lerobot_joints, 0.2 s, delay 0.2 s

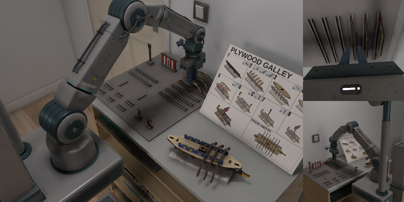R joints -3 46 -6 81 5 54 89, 663 -4 67, 0 0 -100, 100 -5 0, 20. Torso joints 529. Base. Camera -158 -674 840, 50 58 -65, 73 -68 -5
{"j1.pos": -3.1, "j2.pos": 45.9, "j3.pos": -5.6, "j4.pos": 80.5, "j5.pos": 4.9, "j6.pos": 53.9, "j7.pos": 89.0, "grip.pos": 18, "t1.pos": 529.2, "forward.pos": 0.0, "left.pos": 0.0, "turn_left.pos": 0.0}

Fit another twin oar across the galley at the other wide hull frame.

{"j1.pos": -3.1, "j2.pos": 46.1, "j3.pos": -5.6, "j4.pos": 80.6, "j5.pos": 4.9, "j6.pos": 53.7, "j7.pos": 89.0, "grip.pos": 0, "t1.pos": 529.2, "forward.pos": 0.1, "left.pos": 0.0, "turn_left.pos": 0.0}
